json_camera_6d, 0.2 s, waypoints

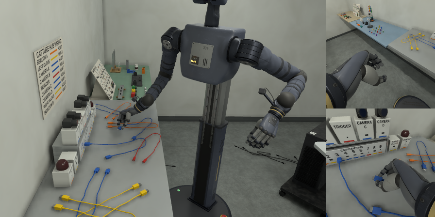R -245 107 1519, -32 94 -11, -84 -23 49, 1, tips 16 35 124, 15 62 125, 6 40 64, -10 38 59, -20 38 54. L 364 129 1091, -53 69 49, 33 -36 87, 30, tips 15 -24 124, 21 -69 125, 4 -69 125, -12 -70 122, -27 -72 109. Base. Camera 776, 5 -92 -40
{"right": {"position": [-0.245, 0.107, 1.519], "rotation": [-0.438, -0.248, -0.864, -0.838, -0.234, 0.492], "gripper": 0.001, "thumb": [0.016, 0.035, 0.124], "index": [0.015, 0.062, 0.125], "middle": [0.006, 0.040, 0.064], "ring": [-0.010, 0.038, 0.059], "little": [-0.020, 0.038, 0.054]}, "left": {"position": [0.364, 0.129, 1.091], "rotation": [-0.781, -0.624, 0.034, 0.328, -0.363, 0.872], "gripper": 0.030, "thumb": [0.015, -0.024, 0.124], "index": [0.021, -0.069, 0.125], "middle": [0.004, -0.069, 0.125], "ring": [-0.012, -0.070, 0.122], "little": [-0.027, -0.072, 0.109]}, "base": [0.000, 0.000, 0.000]}

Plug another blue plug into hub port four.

{"right": {"position": [-0.267, 0.097, 1.510], "rotation": [-0.555, -0.216, -0.803, -0.762, -0.256, 0.595], "gripper": 0.000, "thumb": [0.019, 0.057, 0.116], "index": [0.020, 0.038, 0.116], "middle": [0.005, 0.040, 0.064], "ring": [-0.010, 0.038, 0.058], "little": [-0.019, 0.038, 0.054]}, "left": {"position": [0.364, 0.130, 1.090], "rotation": [-0.781, -0.624, 0.034, 0.328, -0.363, 0.872], "gripper": 0.030, "thumb": [0.015, -0.024, 0.124], "index": [0.021, -0.069, 0.126], "middle": [0.004, -0.069, 0.125], "ring": [-0.012, -0.070, 0.122], "little": [-0.027, -0.072, 0.109]}, "base": [0.000, 0.000, 0.000]}
